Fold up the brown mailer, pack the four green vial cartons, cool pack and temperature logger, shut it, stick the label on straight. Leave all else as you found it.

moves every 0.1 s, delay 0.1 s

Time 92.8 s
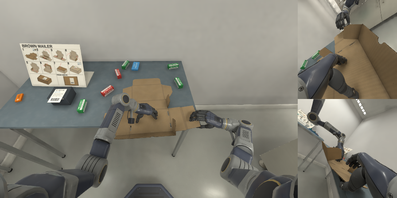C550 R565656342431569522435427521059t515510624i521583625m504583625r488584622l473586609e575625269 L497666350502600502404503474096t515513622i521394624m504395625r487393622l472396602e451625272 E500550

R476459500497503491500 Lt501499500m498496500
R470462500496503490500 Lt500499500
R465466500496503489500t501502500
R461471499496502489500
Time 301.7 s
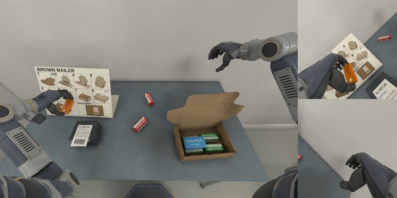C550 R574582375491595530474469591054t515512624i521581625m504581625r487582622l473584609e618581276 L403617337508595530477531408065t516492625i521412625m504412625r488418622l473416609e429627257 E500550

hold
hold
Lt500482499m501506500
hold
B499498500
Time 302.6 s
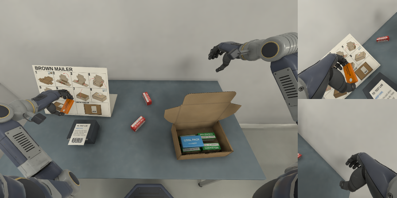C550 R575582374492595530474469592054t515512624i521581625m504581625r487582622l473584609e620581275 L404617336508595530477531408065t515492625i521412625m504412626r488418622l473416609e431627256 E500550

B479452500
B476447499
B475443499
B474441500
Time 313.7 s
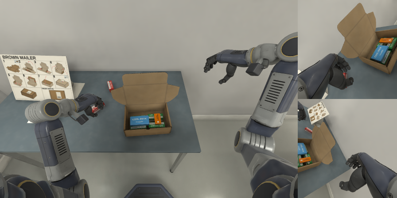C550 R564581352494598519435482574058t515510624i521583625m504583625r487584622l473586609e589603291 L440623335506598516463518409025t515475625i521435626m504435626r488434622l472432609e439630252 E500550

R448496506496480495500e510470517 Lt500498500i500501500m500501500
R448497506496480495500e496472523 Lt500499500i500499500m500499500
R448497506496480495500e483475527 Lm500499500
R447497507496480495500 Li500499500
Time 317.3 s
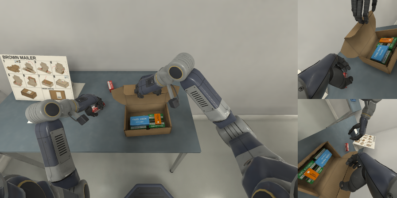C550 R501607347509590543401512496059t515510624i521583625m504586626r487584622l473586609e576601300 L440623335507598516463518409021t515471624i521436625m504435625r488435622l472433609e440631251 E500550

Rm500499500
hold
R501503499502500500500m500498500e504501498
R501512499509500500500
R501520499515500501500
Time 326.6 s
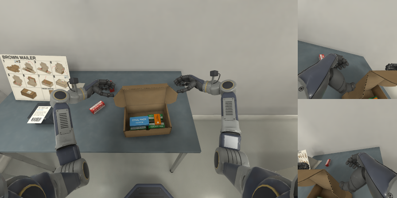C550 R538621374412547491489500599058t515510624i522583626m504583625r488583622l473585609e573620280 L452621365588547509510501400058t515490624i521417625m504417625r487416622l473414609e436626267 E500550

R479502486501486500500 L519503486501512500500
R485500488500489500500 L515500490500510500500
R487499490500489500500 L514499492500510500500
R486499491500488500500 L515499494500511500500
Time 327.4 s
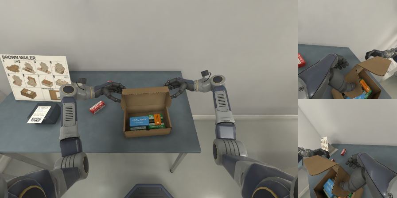C550 R524622365422548460454499589059t513510624i522583626m504583625r488583622l473585609e572614287 L467622359585547478475501403058t514490625i521417625m504417625r487416622l473414609e434622273 E500550

R490499496t503500501 L509499498500506500500t502500500
L503499498
Rt504501501 Lt503499500
Rt504502500
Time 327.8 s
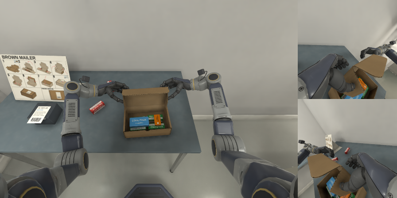C550 R521622364424547456449499586060t514508625i522583626m504583625r488583622l473585609e572613289 L469622358584547473469501405059t513491625i521417625m504417625r487416622l473414609e434621275 E500550

hold
Lt503498500
R500500498501500500500t504502500 L501500499501499500500
R500500495506500501500t504503500 L501500495506499500500t504498499
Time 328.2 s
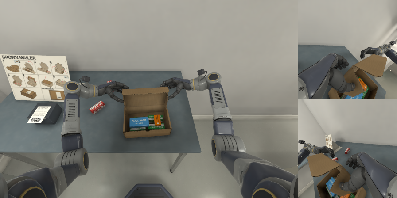C550 R522622364424548456449499586059t515509624i522583626m504583625r488583622l473585609e572613289 L469622358584547474469501405059t514490625i521417625m504417625r487416622l473414609e434622275 E500550

R501500491511501501500 L501500491511500501500
R501500488513502501500 L502500489514500501500t502498500
R501501487514501501500t501501500 L502501488514500501500
R501504485515500502500 L501504485514500501500
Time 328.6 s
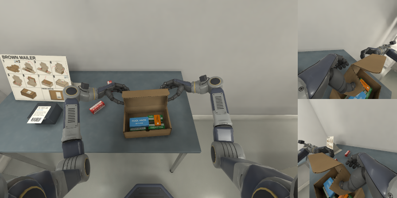C550 R522622361423553464450485585057t517511624i522583626m504583625r488583622l473585609e571617284 L469622355583552482469516406058t516489624i521417625m504417625r487416622l473414609e436624271 E500550

R501507484515501502500 L501507483515500501500
R501509483514501501500 L502510483515499501500
R501510483514500501500t500500501 L502511484514499501500t500501500
R501511484515500502500t499499500 L502511484514500501500
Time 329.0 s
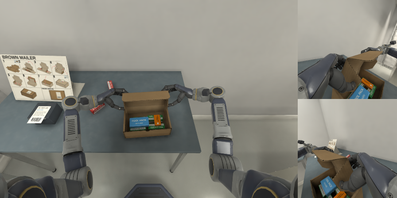C550 R523626355422558478451463578057t517511624i522584626m504583625r488583622l473585609e568625272 L470626349582557496469538413057t517488624i521416625m504417625r487416622l473414609e441629259 E500550

R501511485515500502500t499499500 L502511484515501502500t499502500
R501511485514500501500i499499500 L502512485515500501500
R501512486514500501500t499500500 L502513487514500501500t499501501i500502501
R501512487514500501500t499500500 L502513488513500501500t499501501
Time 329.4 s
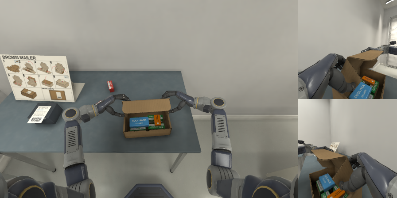C550 R523631350420559490452447570059t516510624i521584626m504583625r488583622l473585609e566628265 L471631344581559507468554422059t516490624i521415625m504417625r487416622l473414609e444631252 E500550

R500513489513500501500 L501513489513500501500i500503500
R500512491512500502500t499500500 L501513491512500501500i500501500r500503500l500502500
R500511493510500501500 L501511493510500501500t500494500i500502500m500502500r500505500l500505500
R500506495506500501500 L501507495506500500500t500492499
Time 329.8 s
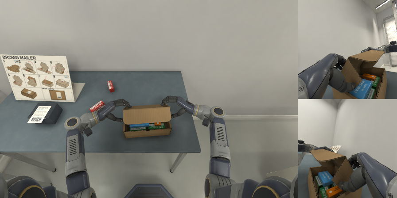C550 R523636346419558502453433557059t515510624i521584626m504583625r488583622l473585609e562630258 L471637340579558519466568435059t515490625i521415626m504417625r487419622l473417609e448632245 E500550

L500503498502500500500i500503500
Li500505500m500502500r500502500l500501500
Lt501496500i500506500m500503500r500503500l500502500
R500500499501500500500 L501500499t501496500m500503500l500503500
R500503498504500500500i501499499 L501503497503500500500t501497500r500502500
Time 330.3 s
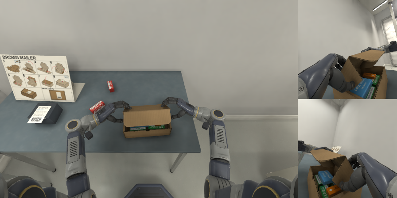C550 R524637345418558503454431556059t515510624i521584626m504583625r488583622l473585609e562630258 L471637340579558520466569436053t515486624i522416626m504419625r487423622l473420609e448632244 E500550

R500505496506500500500t500501500 L501506496507500501500t501498500i499504500m500501500
R500506495507500501500 L501507495508500501500t501499500
R502503495506501500500t500497500i500505500m500504500r500505500l500505499 L501506495507500501500t501500500i499503500
R511488496497507496500t500487500i500512500m500513500r500513500l500509498 L501504497504500500500
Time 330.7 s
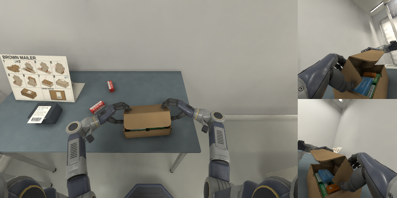C550 R524639344418557508454426550059t514510624i522584625m504584625r488584622l473586609e561631256 L471639339578556526465574443053t515486624i521416626m504420625r487424622l473422609e449632242 E500550

R518471495486513492500t502482500i500520500m500519500r500516500l500513495 Lt501500500i500502500m500500499
R513461488481516490500t501482498i500514500r500512499l500511495
R501460483480518489500t500492499r500508499 Lt500501500
R484465482479518489500t500499500 Lm500500501
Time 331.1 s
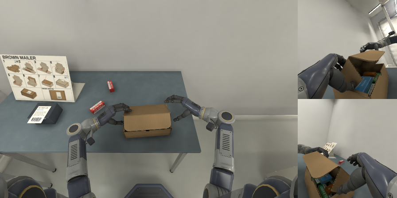C550 R529629342426567511456441568096t515492624i522603625m504601625r488599622l473597606e559631250 L471640338578556527465576444054t516487624i521416626m504419625r487424622l473422609e449632242 E500550

R470472484480517490500l499504498
R460482489480517490500 Lm500501500
R456490494480517490500
R454494496480517490500
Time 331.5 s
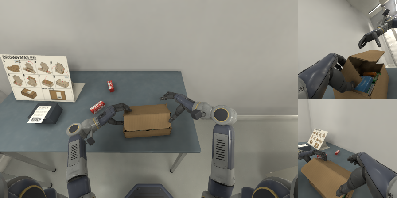C550 R516618335443582504472476593096t515491624i522603625m504603625r488603621l472601604e559631251 L471640339578556527465576444055t515487624i521415626m504419625r487424622l473422609e449632243 E500550

R457498497482517491500t500501500i499499500m500499500r500499500l500501500e504492545
R468516498489512494500
R480533498t500503500i500497500m500497500r500497500l500498501
R490532497t500506501i500496501 L501500498
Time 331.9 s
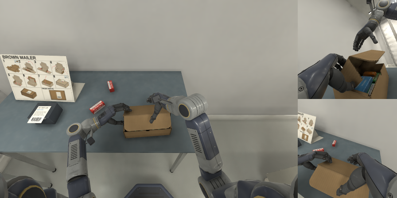C550 R500622333454588496490499600095t515492624i521602625m504602625r488603621l472601604e559630258 L471640338578556527465576444055t515487624i521415626m504419625r487424622l473422609e449632242 E500550

R498521498t500504500i500496500m500496500r500496500l500501500
R501512499505500501500t500506501i500497500m500498500r500496500l500497502
R501508500509500501500t500515502i500493501m500496501r500494500l500494503
R501507499512500501500t500527500i500487501m500492500
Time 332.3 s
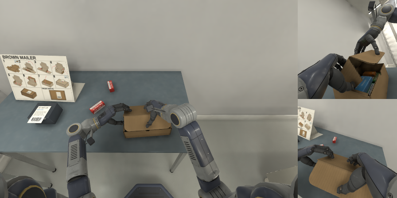C550 R499630333453588500490494599085t516497625i521596626m504599625r488598621l472599605e558632249 L471640338578556527465575444055t515488624i521416626m504419625r487424622l473422609e449632242 E500550

R501507499513500501500t500521500i500490501m500494500r500496500l500496502
R501507499513500501500t500509500i500497500r500497501l500497501
R501507500513500501500t499501499i500499499m500496500l500493502
R501508501513501501500t499499499l500494501
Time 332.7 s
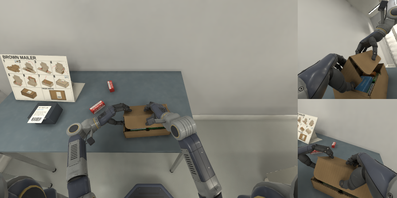C550 R499633333451586514490478597061t516514626i521586627m504592625r488594621l472593608e557632239 L471640338578556527465575444055t515488624i521416626m504419625r487424622l473422609e449632243 E500550

R500508501512501501500m500497500l500495501
R500507500511500501500t498503500i500497500m500496500l500495500 Lt501499500
R500507501511500501500t498505500m500496500
R500507501510500501500i500497500m500496500l500499500
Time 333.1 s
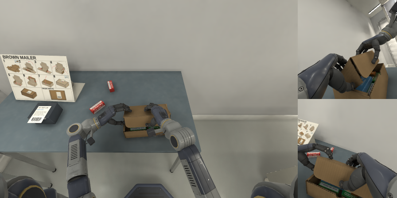C550 R499635334450581530491461591059t517512625i521584626m504588625r488592622l472586609e556630228 L471640338578556527465575444055t514489624i521417626m504420625r487424622l473422609e449632243 E500550

R500506501509500501500t498505499i500497499m500496499l500499500 Lt501501500i500499500m500497500r500492500l500493500
R500505500507500501500t499505499i500496499
R500503500505500501500t499505499m500496500 Ll500494500
R500502500i500498500
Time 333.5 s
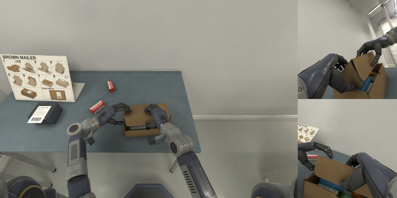C550 R499637335449576540491449585053t516515624i521580625m504584625r488592622l472584609e556629222 L471640339578556527465575444057t514490624i521417626m504418625r487418622l473416609e449632243 E500550

Rl500499500 Lt502500500
hold
hold
R500504501502500500500l500498500
R500507501503500500500 Lt502500500
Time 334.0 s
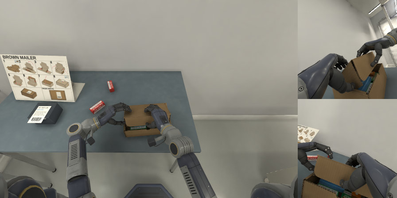C550 R499637335449575542491447584052t516515624i521580625m504583625r488592622l473584609e556629221 L471640339578556527465575444058t515490624i521417626m504417625r487416622l473414609e449632243 E500550

R499507499t500506500i500498500m500497500
R500507497 L498498499t502502500i500498499m500498500r500498500l500498500
R500508496498500500500l500498501 L484488498t502503500
R499507494496500500500t500505500 L470477497500499501500t501495500i500504500m500504500r500505500l500504500
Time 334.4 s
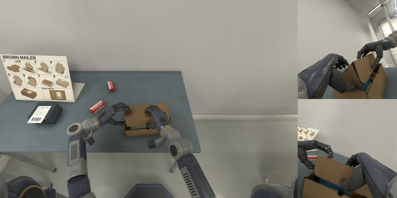C550 R499639335449574544491444583051t516515624i521579625m504583625r488592622l473583609e556628220 L470639338578556527465575444061t515492624i521416625m504416625r487415622l473413609e449632244 E500550

R499503485491501497500t500501500i500499500m500499500l500499500 L473478496496495508500t499487500i500513500m500512500r500512500l500512500
R498501477487502493500t500499500i500501500m500500499r500501500l500500499 L484483496492490515500t499487500r500512500
R499501480485498488500t500497500i500503500m500501500r500502500l500502499 L489486496491487518500t499497500i500503500m500503500r500505500
R500504487484492484500t500495500i500504500m500501500r500504500l500502500 L490486496491486519500t500492499i500503500m500501500r500504500l500505500
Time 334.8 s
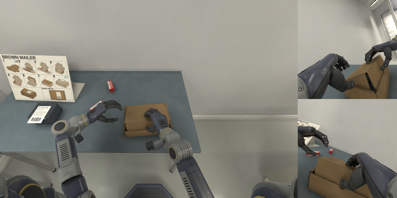C550 R499641328455583534489457589053t516515624i521580625m504587625r488593622l473583608e554628218 L460631337566569529461565435039t515480624i521427625m504426625r487426622l473424609e450632242 E500550

R500505496485487482500t500495500i500504500m500502500r500505500l500504500 L490487498491486519500t500499500m500503500r500503500l500503500
R498506500487484482500t500489500i500510500m500506500r500508500l500508499 L491488499491487519500t500497500i500504500l500503500
R497507500489483482500t499489500i500510500m500509500r500508500l500508499 L490488499491487519500t500493499i500504500m500502500l500501500
R497507500490482484500t499491500m500509500r500504499 L490487498491487519500t501480495i500510498m500504499
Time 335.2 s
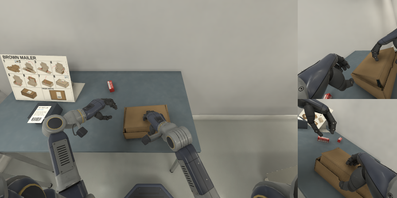C550 R499643326476597510462481591070t516506625i521589625m504593625r488601622l473591608e557632239 L454627336537588528461543419033t515478624i521430625m504429625r487429622l473427609e449632242 E500550

R498506500490482490500i500503500r500499499 L490487498491487519500t500498500i500501500m500501500
R500505501490484496500m500502500r500495500l500501499 L491489498491487517500t500507502i500497501
R501504501493491499500r500494500 L494493499495492511500t499511503m500499501
R500504500m500499500r500494500
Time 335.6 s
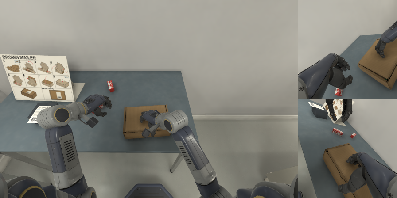C550 R499646326489599493440499580082t515500625i521594625m504600625r488600622l473593608e559631253 L449622335509598520469522407028t515473624i521432625m504430625r487429622l473428609e446631249 E500550

R499503498499499500500m500498501 Li500499500
R500499498 L500499498500500500500
R502484499m501497501
R507469501t500503500i500495500m501496500r500496500l499495501 L500500500
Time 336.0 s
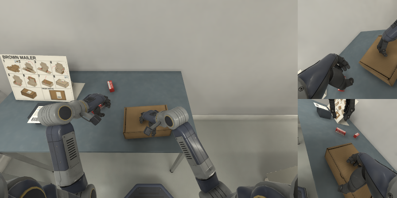C550 R499646326489599491438500579082t515500625i521594625m503600625r488595621l473592608e559631253 L448622335507598520469521407031t515476625i521430626m504430625r487429622l473428609e446631249 E500550

R520465505504500500500t500511500i500488500m500489500r500488500l499487501
R533471510507500501500t500511500i500488500m500488500r500488500
R540480516507499502500t500510500i500488500m500488500r500488500l499493499e509499502
R542487521507499502500t500510500i500488500m500488500r500488500l500493499
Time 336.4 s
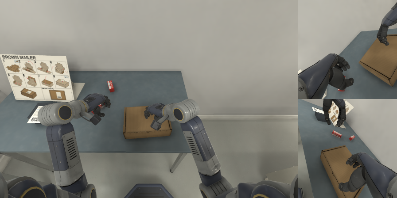C550 R509632329488599498438494578060t515510625i521582625m504587626r488583621l473579610e561630258 L448622335507598520469521407031t515476625i521430626m504430625r487429622l473428609e446631249 E500550

R542491524508499501500t500510500i500490500m500488500r500489500l500496500
R541493525508499501500t500509500i500495500m500488500r500495500l500496500
R540493525508499501500t500503500i500497500m500495500r500497500
R540493525508500501500t500504500m500496500
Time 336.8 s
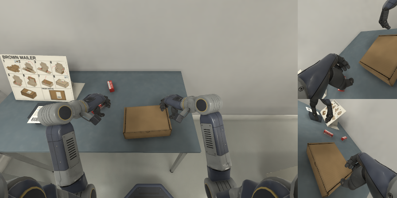C550 R527628341485599509437484576036t515521625i521571625m504572626r488572622l473573609e565629260 L448622335507598520469521407031t515476625i521430626m504430625r487429622l473428609e446631249 E500550

R541493525507500501500t500505499i500496499m500498499
R539493523507499501500t500502500i500499500m500499500
R524496514i500501500
R508498504502500500500
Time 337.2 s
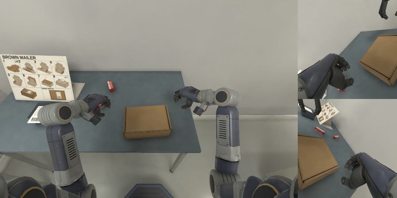C550 R542626352483597518437475573030t515524624i521568625m504570625r488571622l473573609e568628263 L448622335507598520469521407031t515476625i521430626m504430625r487429622l473428609e446631249 E500550

R500499499
hold
hold
hold
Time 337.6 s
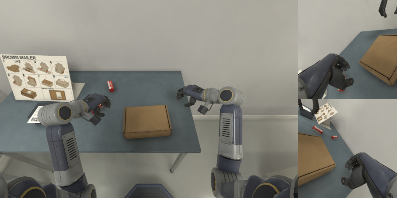C550 R544625353483597520437474573032t515523625i521570625m504570626r488571622l473573609e569628264 L448622335507598520469521407031t515476625i521430626m504430625r487429622l473428609e446631249 E500550

B497503500
B488511500
B477522500
B468531501
